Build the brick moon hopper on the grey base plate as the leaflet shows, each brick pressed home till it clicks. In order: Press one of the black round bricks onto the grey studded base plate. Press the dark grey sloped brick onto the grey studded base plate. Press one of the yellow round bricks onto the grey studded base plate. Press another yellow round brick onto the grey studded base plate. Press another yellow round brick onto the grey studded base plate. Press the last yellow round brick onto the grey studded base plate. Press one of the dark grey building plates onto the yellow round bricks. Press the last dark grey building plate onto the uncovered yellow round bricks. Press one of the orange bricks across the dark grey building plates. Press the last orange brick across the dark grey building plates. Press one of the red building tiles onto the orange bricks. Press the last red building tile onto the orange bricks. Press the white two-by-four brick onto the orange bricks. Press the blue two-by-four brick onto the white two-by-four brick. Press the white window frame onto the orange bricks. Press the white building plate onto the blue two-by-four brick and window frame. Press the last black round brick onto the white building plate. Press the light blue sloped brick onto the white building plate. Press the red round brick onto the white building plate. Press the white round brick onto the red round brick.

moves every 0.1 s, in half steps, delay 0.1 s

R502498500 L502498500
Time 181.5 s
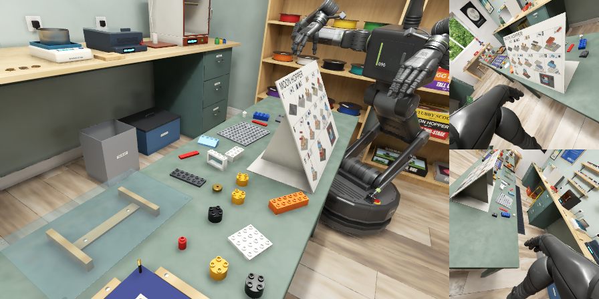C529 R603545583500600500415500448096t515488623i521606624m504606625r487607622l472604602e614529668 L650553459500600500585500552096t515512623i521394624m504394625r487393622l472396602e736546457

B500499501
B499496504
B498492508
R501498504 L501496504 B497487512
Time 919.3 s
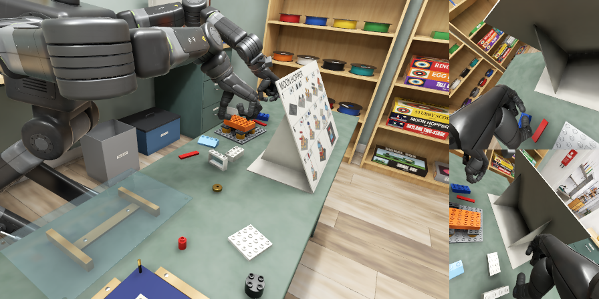C529 R515570413501600499598499518024t517519606i516574608m506543574r490540566l478539559e458520333 L548581492500600500407500464000t518466607i518444608m506457574r490459566l479461560e468509534

L483500505500568498500t500497500e474520550
L483500505500568500500t500497499i500502499e475526546
L483502505500566500500t500496499e480528537
L485502503500562500500t500496500e484526527
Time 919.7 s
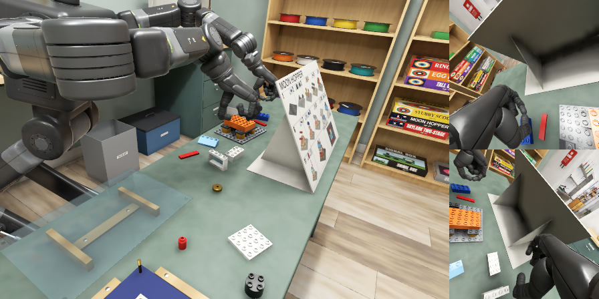C529 R515570413500600499598500518024t517519606i516574608m506543574r490540566l478539559e458520333 L545581493500600500401500511000t518462607i519448608m506457574r490459566l479461560e462511545

L487516504500548500500t500496500
L492526500500534500500t500500499i500501499
L490550498500518500500t500499498i500504498m500499498r500500498l500499498
L494558499i501504498m500500497r500500497
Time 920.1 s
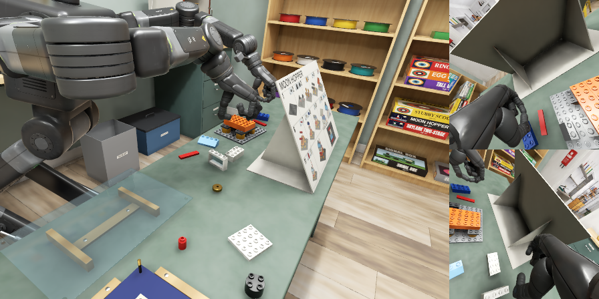C529 R515570413501600499598499518024t517519606i516574608m506543574r490540566l478539559e457520333 L544583494500600500410500544000t517460607i519448608m506457574r490459566l479461560e459515549

L494550499m500500497r500500497l501500497
L495530497500500500500m500500497r500500497l501500498
L495514497i500502499m500500497l500499498
Lr500499498
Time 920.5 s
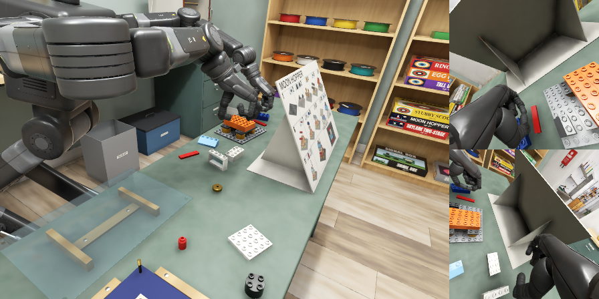C529 R515570413501600499598500518024t517519606i516574608m506543574r490540566l478539559e457520333 L543593494500600500412500547000t517461606i520449607m506457571r490460563l479461557e460520549

hold
hold
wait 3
L497514495
L497530495
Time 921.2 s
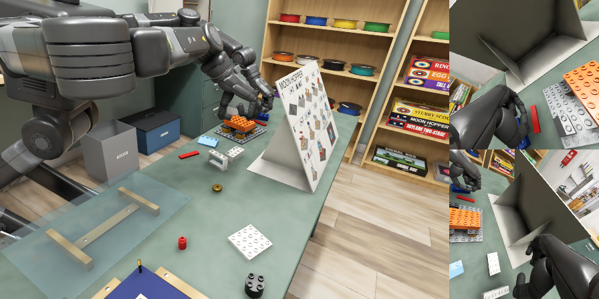C529 R515570413501600499598500518024t517519606i516574608m506543574r490540566l478539559e457520333 L543593494500600500412500547000t517461606i519449607m506457569r490459561l478460555e460521549

L496542497e513524488
L496542497i500501499
L495536497
L493530496
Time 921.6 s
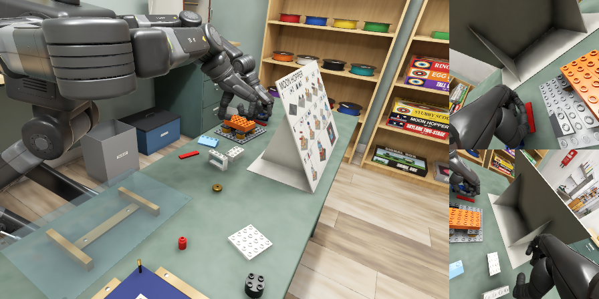C529 R515570413501600499598500518024t517519606i516574608m506543574r490540566l478539559e458520333 L544601494500600500412500547000t517461606i519449607m506457569r490459561l478460555e462523548

L495522497
L497518495
L501512494
L508510491t501497499i501502500
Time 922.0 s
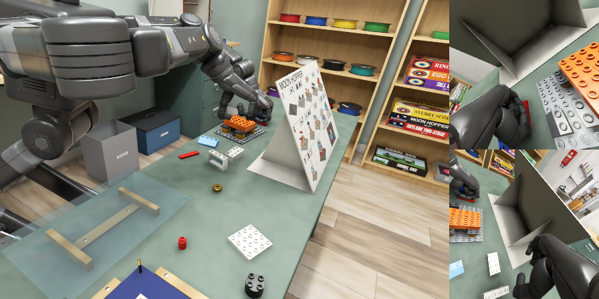C529 R515570413501600499598499518024t517519606i516574608m506543574r490540566l478539559e458520333 L544604494501600499412501547000t517461605i520450606m506457569r490459561l478460555e462525547

L523510484t501496499m500499498r500500498l501500498
L533510478i500503500
L529510479m500500497r500499497l500499498
L517510487m500500498
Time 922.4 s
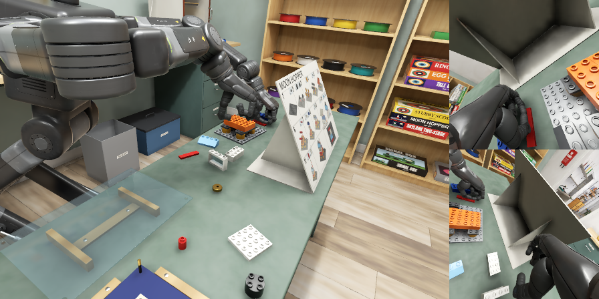C529 R515570413501600499598500518024t517519606i516574608m506543574r490540566l478539559e458520333 L550604491501600499412501547000t517461605i520451606m506456567r490459559l479460554e465527543

L505510493
L498508498m500499499l500500499
L495498497
L495484497e503496495
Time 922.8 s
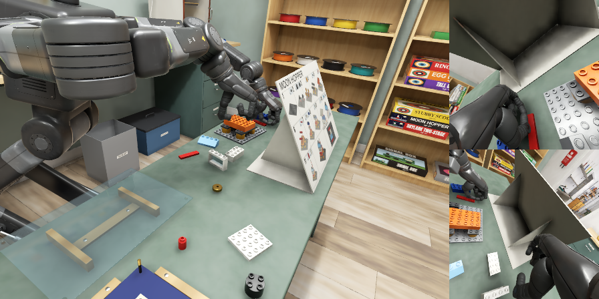C529 R515570413501600499598500518024t517519606i516574608m506543574r490540566l478539559e458520333 L552604490500600499412501547000t517461605i520450607m506455565r490458558l478459552e467528540

L495468497t501500500i500497500m500500502r500501501l501501501
L495456497t500507501i499489500m500499504r500500502l500500503
L493470496t500510501i498484500m500501505r500502506l500501504
Lt499511501i498486501r500500505
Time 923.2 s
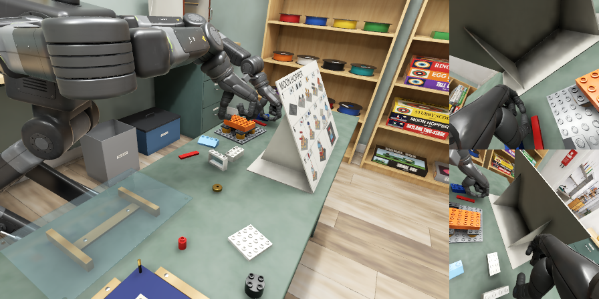C529 R515570413501600499598499518024t517519606i516574608m506543574r490540566l478539559e457520333 L552598490500600500412500547000t518464606i519443607m507455568r490458559l478459554e467525541

Lm500501505
Lt500504500m500501505r500500502l500500502
Li500499500r500500502
L495496497
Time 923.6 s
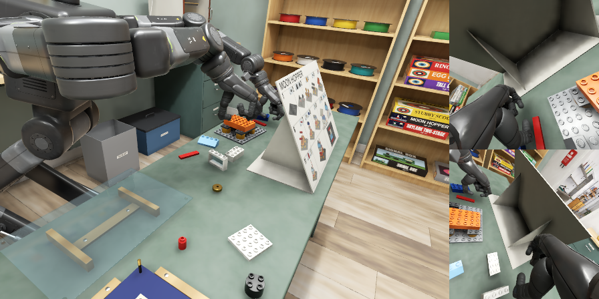C529 R515570413501600499598500518024t517519606i516574608m506543574r490540566l478539559e457520333 L552598490500600500412500547014t517473607i517433608m507457574r490459564l478460557e467524541

L495490497r500501501l501500501
L496474499500494500500r500501501
L496456499500486500500
L496450497500472500500l500501501
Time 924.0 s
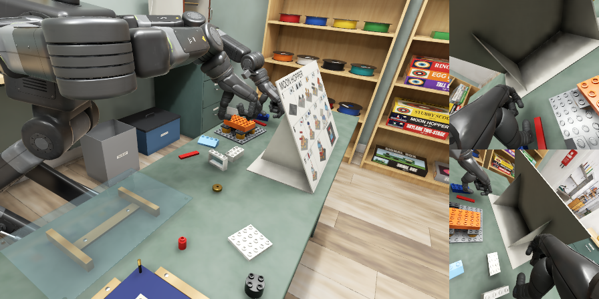C529 R515570413501600499598500518024t517519606i516574608m506543574r490540566l478539559e457520333 L552594490500600499410500544014t517474607i517432608m507457575r490460566l479460558e466523542

L495460497502456500500
L493476495502444500500e509466475
L495490497500436500500e517474465
L495498497500432500500e520484459
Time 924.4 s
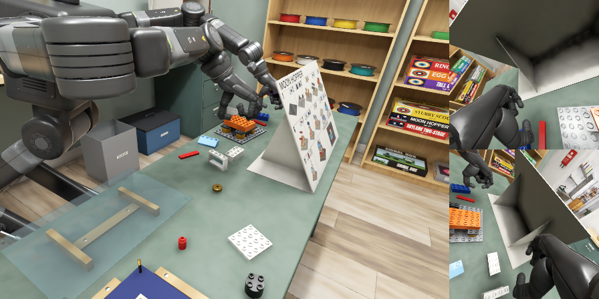C529 R515570413501600499598499518024t517519606i516574608m506543574r490540566l478539559e457520333 L551587490500600500401500515014t517474607i517432608m507457575r490460566l478461559e466515540

L495502497500432500500
L495502497500432500500
L496502497500432500500
L495500497500432500500e528508442
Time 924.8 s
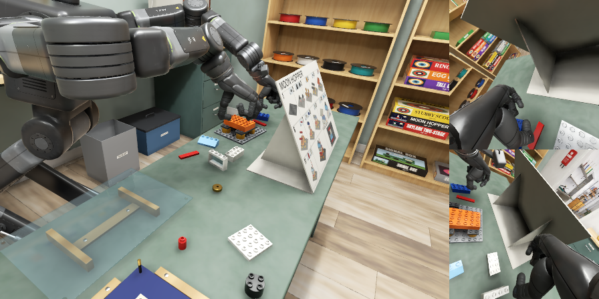C529 R515570413501600499598500518024t517519606i516574608m506543574r490540566l478539559e457520333 L551587490500600500405500468014t517474607i517432608m507457575r490460566l478461559e469511532

L495500497502436500500
L495500497502446500500
L495504497500458500500
L496508499500474500500
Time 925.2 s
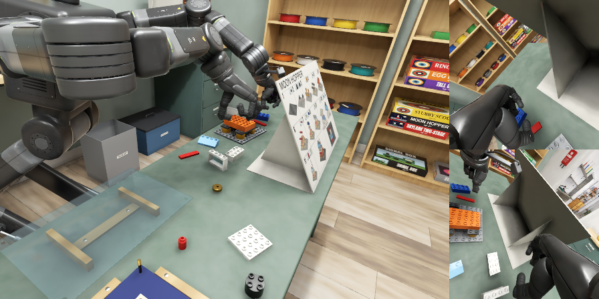C529 R515570413501600499598500518024t517519606i516574608m506543574r490540566l478539559e458520333 L551587490500600500426500433014t517474607i517432608m507457575r490460566l478461559e474511522

L496518499
L498520500
L496518497500500500500
L496510497
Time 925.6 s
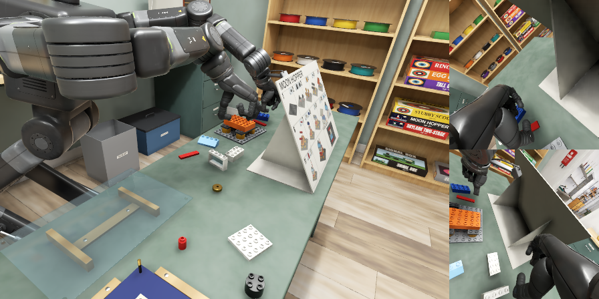C529 R515570413501600499598500518024t517519606i516574608m506543574r490540566l478539559e458520333 L551590490500600500432500427014t517474607i517432608m507457575r490460566l478461559e475514519

hold
hold
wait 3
L496494499t500495500i500505500e501500496
L496484499500502500500
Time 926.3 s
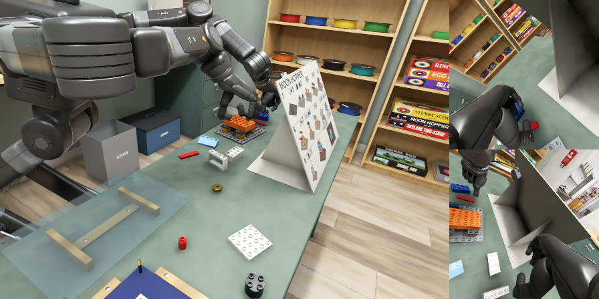C529 R515570413501600499598500518024t517519606i516574608m506543574r490540566l478539559e458520333 L551591490500600500432500427014t517474607i517432608m507457575r490460566l478461559e475514519

L496464497500510500500i501505500
L494452501500520500500i501505500
L489456502500536500500t500499500i501505500
L485468503500550500500t500498500i500505500
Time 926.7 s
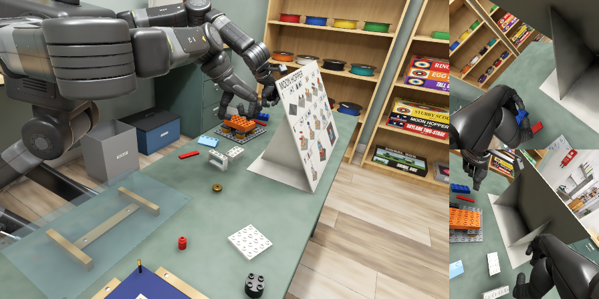C529 R515570413501600499598499518024t517519606i516574608m506543574r490540566l478539559e458520333 L550584490500600500425500434006t517469607i518439608m507457575r490460566l478461559e474510521

L485484505500562500500t500497500i500505500e473498562
L484494507500566500500t500496500i500505500e471504564
L485500505500566500500t500496499i501506499e470510561
L483502505500566500500t500497499e472520558
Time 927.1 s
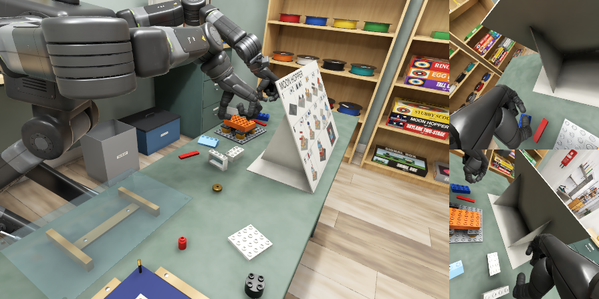C529 R515570413501600499598500518024t517519606i516574608m506543574r490540566l478539559e458520333 L548581492500600500405500470000t517465607i519445608m507457575r490460566l478461559e468507533

L485500505500568498500t500497500e473520552
L483502505500568500500t500497500e477524544
L483502505500566500500t500497500i500501500e478528540
L485502503498560500500t500495500e486536532
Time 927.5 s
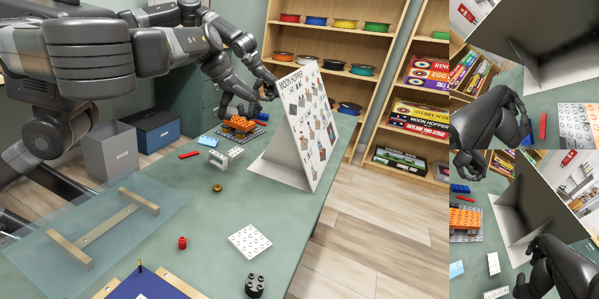C529 R515570413501600499598500518024t517519606i516574608m506543574r490540566l478539559e458520333 L545581493500600500401500517000t517462607i519448608m507457575r490460566l478461559e462509544

L487514504498548500500t500498500i499500500e494540521
L489528502500534500500t500498498i500503498m500500499r500500499e502542511
L492548498502518500500t501498498m500500497r500500497l501500498e508538500
L495560497500508500500l501500497e514536493
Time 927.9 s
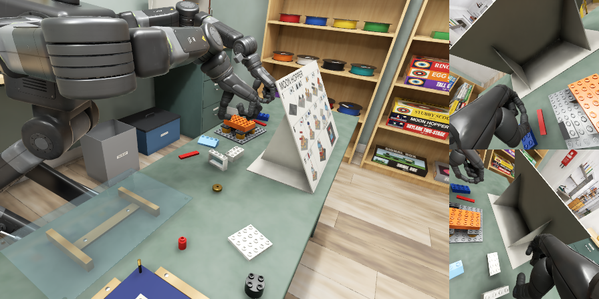C529 R515570413501600499598500518024t517519606i516574608m506543574r490540566l478539559e457520333 L543585494500600500411500545000t517460606i519448608m507457574r490460566l478461559e459514549

L495548497m500500497r500500497e511534494
L495530497t500498499m500500497r500499498l500499498e509524494
L495514497r500499498e507518495
Lm500499498l500499499e507516495
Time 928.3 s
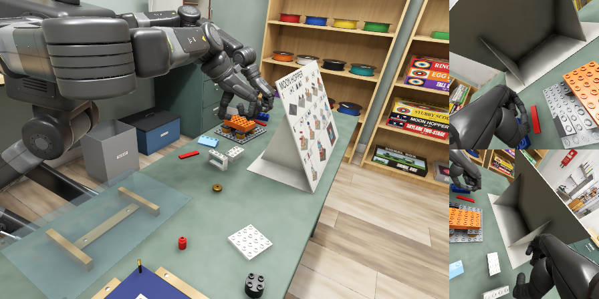C529 R515570413501600499598499518024t517519606i516574608m506543574r490540566l478539559e458520333 L543593494500600499412500547000t518460606i519449607m507457570r490460562l479460556e461518548

hold
hold
Li500502499
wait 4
L496512497
L496526497t500499499
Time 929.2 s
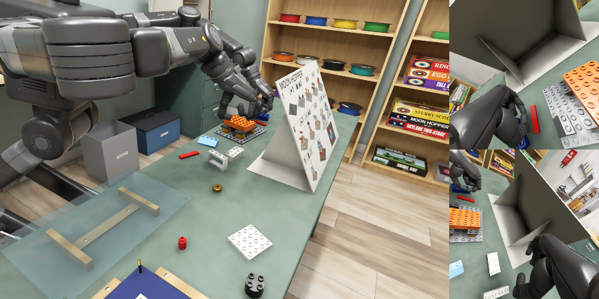C529 R515570413501600499598500518024t517519606i516574608m506543574r490540566l478539559e458520333 L543593494500600499412500547000t517460606i519449607m507456569r490459561l479460555e461519548

L496540497
L495542497i500501499
L495536497
L495530497
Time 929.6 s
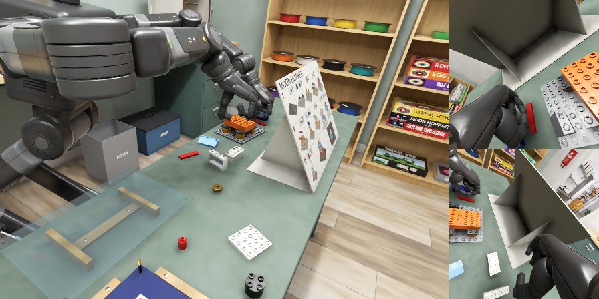C529 R515570413501600499598500518024t517519606i516574608m506543574r490540566l478539559e458520333 L544600494500600499412500547000t517461606i519449607m507456569r490459561l479460555e462522548

L495522497
L495518497
L501510494
L510510492t501496498i501503499m500500499r499499499l500500499
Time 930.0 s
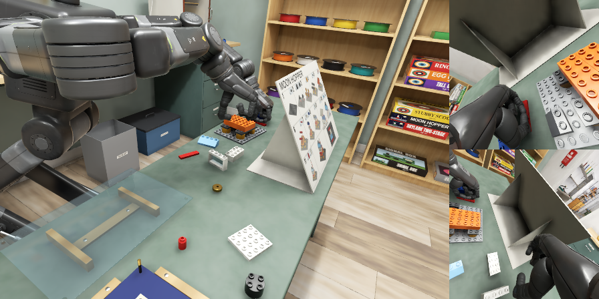C529 R515570413501600499598499518024t517519606i516574608m506543574r490540566l478539559e458520333 L544604494500600499412501547000t517461606i519449606m507456569r490459561l479460555e462525547

L523510484t501496499m500500497r499499498l500500498
L533508480r500499497e528522461
L528508481i500503500l500499498
L519508485m500500499r500499498
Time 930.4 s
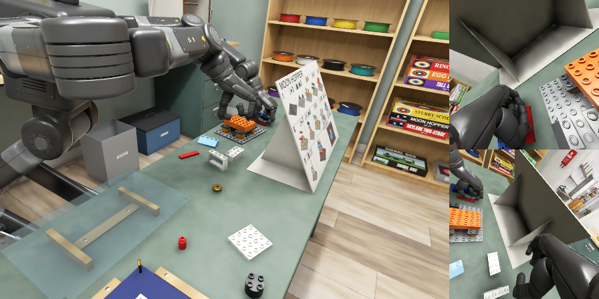C529 R515570413501600499598499518024t517519606i516574608m506543574r490540566l478539559e458520333 L549604492500600499412501547000t518461605i520450606m507456566r490458559l478460554e466526543

Lm500500499
L497506495
L495496497
L495484497502500500500
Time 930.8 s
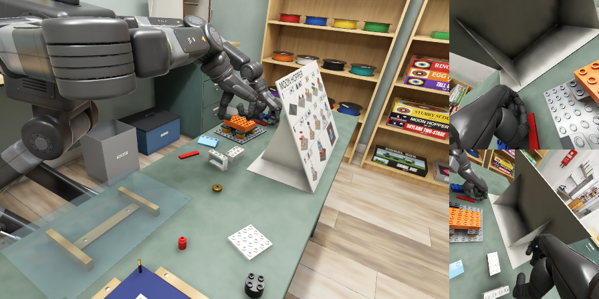C529 R515570413501600499598500518024t517519606i516574608m506543574r490540566l478539559e458520333 L552604490500600499412501547000t517461605i520450607m507456565r490457558l478459552e467527540

L495468497t500500499i499498500m500500502r500501501l501501501
L495458495t500507500i498489500m499500506r500502503l500500503
L495468497t500512501i498484500r500502507l500501504
L495486497t500511501i498486500m500500503l500501503
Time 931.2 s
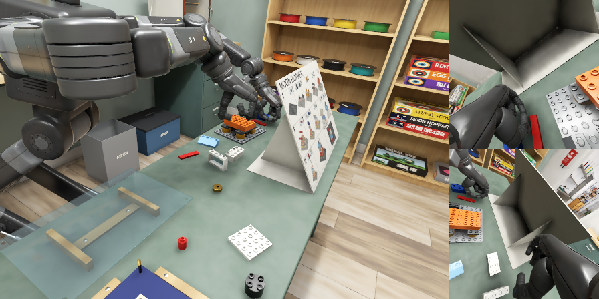C529 R515570413501600499598500518024t517519606i516574608m506543574r490540566l478539559e458520333 L552599490500600500412500547000t517462606i519447607m507456567r490459559l478459554e467524541

Lm500500502r500500504l500500503
Lt500503500m500500502r500500502l500500502
Lm500500504
L495496497r500500501
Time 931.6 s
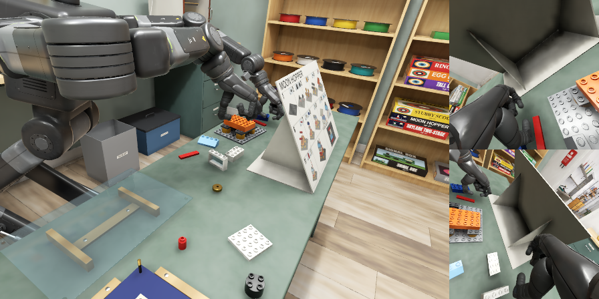C529 R515570413501600499598500518024t517519606i516574608m506543574r490540566l478539559e458520333 L552598490500600500412500547013t517473607i517433607m506456572r490460565l478460558e467524541

L495490497l501501501
L496474497500494500500
L496456497500486500500e501476494
L495452497500472498500l500500501
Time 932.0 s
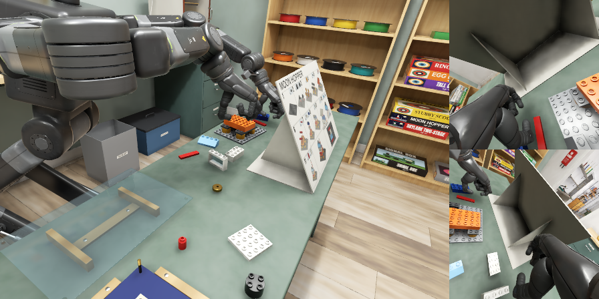C529 R515570413501600499598500518024t517519606i516574608m506543574r490540566l478539559e458520333 L552595490500600499411500546014t517474607i517432607m506456574r490460566l479461559e466522541

L493460496502456500500
L493478496502444500500
L496490497500436500500e516494473
L496498497500432500500e518510473
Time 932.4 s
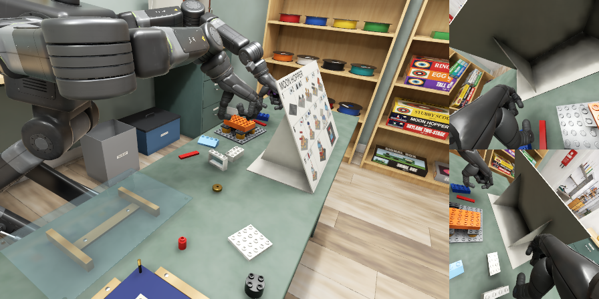C529 R515570413501600499598499518024t517519606i516574608m506543574r490540566l478539559e457520333 L551587490500600500402500520014t517474607i517432607m506456575r490460566l478461560e466513539

L495502497500430500500
L495502497500432500500
L495500497500434500500e525498448
L495500497500434500500
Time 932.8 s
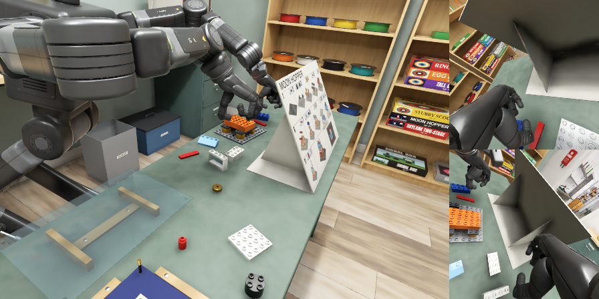C529 R515570413501600499598500518024t517519606i516574608m506543574r490540566l478539559e458520333 L551587490500600500404500473014t517474607i517432607m506456575r490460566l478461560e469512533

L495500497502436500500
L496502497502446500500
L496504497500460500500
L496508499500474500500
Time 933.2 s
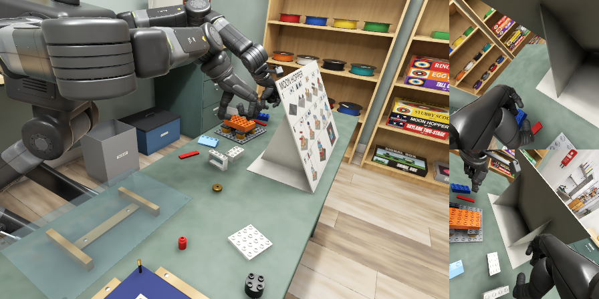C529 R515570413501600499598499518024t517519606i516574608m506543574r490540566l478539559e458520333 L551587490500600500424500435014t517474607i517432607m506456575r490460566l478461560e474512523

L496516499
L496520499500496500500
L496518497
L496510497
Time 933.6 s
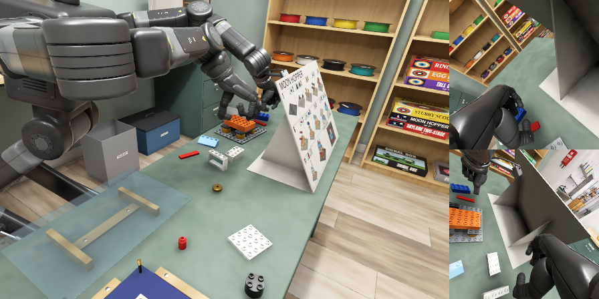C529 R515570413501600499598499518024t517519606i516574608m506543574r490540566l478539559e458520333 L551590490500600500432500427014t517474607i517432607m506456575r490460566l478461560e475514520

L496504497
hold
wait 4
L496492499t500495500i500505501
L496482499500502500500
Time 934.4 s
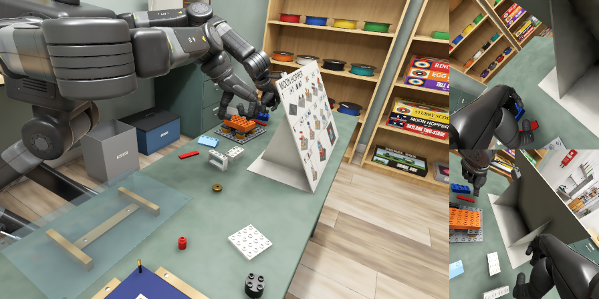C529 R515570413501600499598500518024t517519606i516574608m506543574r490540566l478539559e458520333 L551591490500600500432500427014t517474607i517432607m506456575r490460566l478461560e475515520

L496464499500510500500i501505500e495484507
L494454501500520500500t500498500i501506500
L489454502500536500500i501506500
L485470503500552500500t500498500i500505500
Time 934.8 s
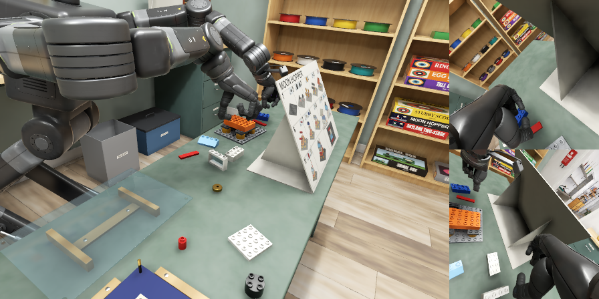C529 R515570413501600499598499518024t517519606i516574608m506543574r490540566l478539559e457520333 L551585490500600500427500431006t517469607i518438608m506456575r490460566l478461560e474510522

L485486505500562500500t500497500i500506500
L485496505500566500500t500497500i501506500e472504562
L485500505500566500500t500496499i501506499
L483500503500568500500
